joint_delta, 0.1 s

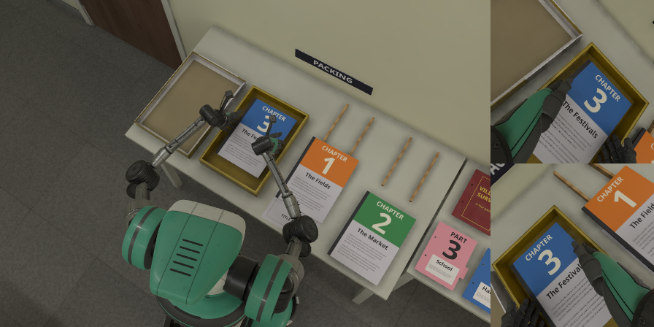R joints 58 3 -52 74 27 -82 138, 612 80 845, 30 71 -64, 28 -71 -65, 29, tips 56 104 74, 27 145 95, 5 150 105, -17 142 101, -40 124 85. L joints 57 36 -46 79 62 -73 98, 625 143 849, 5 -80 -60, -48 -55 68, 29, tips 56 -104 75, 27 -145 95, 5 -151 104, -17 -143 100, -40 -122 85. Torso joints 232. Base. Camera -105 -315 2639, 31 21 -93, 40 -91 -7

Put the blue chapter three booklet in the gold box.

R490499499494497520498485t500500500i500500500m501488510r500498501l500501500 L490495500493502516493485t500500500i500500500m501509508r501505506l500500500 B500500500
